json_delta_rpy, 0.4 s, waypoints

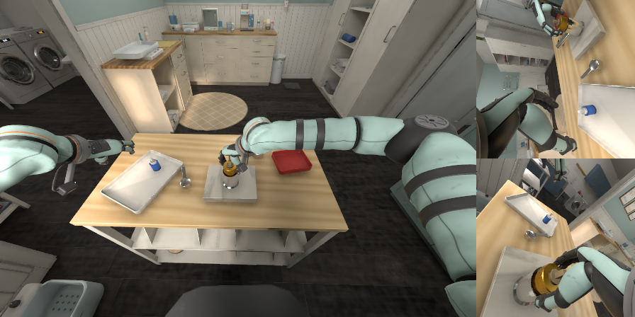R 510 20 927, -1 -1 -100, 63 77 -1, 55, tips 13 5 105, 18 73 106, 3 73 106. L 492 361 1003, 43 38 -82, -66 75 0, 59, tips 13 -3 105, 18 -75 105, 4 -75 105. Camera 152 0 1353, 68 -1 -73, -1 -100 0

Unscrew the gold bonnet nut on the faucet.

{"right": {"position": {"x": 0.3, "y": 1.2, "z": 0.5}, "rotation": {"roll": 0.2, "pitch": -0.5, "yaw": -50.4}, "thumb": {"thumb_x": 0.0, "thumb_y": -0.3, "thumb_z": 0.0}, "index": {"index_x": 0.2, "index_y": -0.3, "index_z": 0.0}, "middle": {"middle_x": 0.0, "middle_y": 0.2, "middle_z": 0.0}}, "left": {"position": {"x": 0.2, "y": -0.3, "z": 0.1}, "thumb": {"thumb_x": 0.3, "thumb_y": -0.5, "thumb_z": 0.0}, "index": {"index_x": -0.1, "index_y": 0.6, "index_z": 0.0}, "middle": {"middle_x": 0.0, "middle_y": -0.2, "middle_z": 0.0}}}
